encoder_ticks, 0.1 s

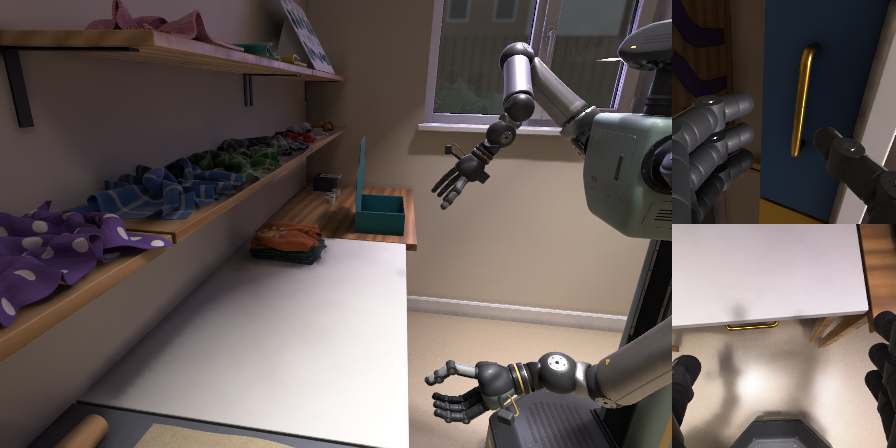R joints 136 20 -120 131 -63 -8 -75, 514 -84 973, 57 1 -82, 1 -100 0, 119, tips 0 -69 145, 23 67 147, 0 67 147, -23 67 147. L joints 48 68 -120 103 58 -29 -110, 530 395 680, 94 2 -35, 35 1 94, 42, tips 0 30 145, 23 -29 147, 0 -29 147, -23 -29 147. Torso joints 624. Base. Camera 633 1088 1268, 16 -93 -32, -98 -18 2
3600,2277,686,3535,1332,1955,1199,119,0,-69,145,23,67,147,0,67,147,-23,67,147,2590,2818,687,3220,2711,1718,793,42,0,30,145,23,-29,147,0,-29,147,-23,-29,147,624,0,0,2048

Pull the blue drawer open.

3600,2277,686,3536,1332,1955,1199,119,0,-69,145,23,67,147,0,67,147,-23,67,147,2590,2816,689,3217,2711,1718,794,38,0,27,145,23,-26,147,0,-26,147,-23,-26,147,624,0,0,2048
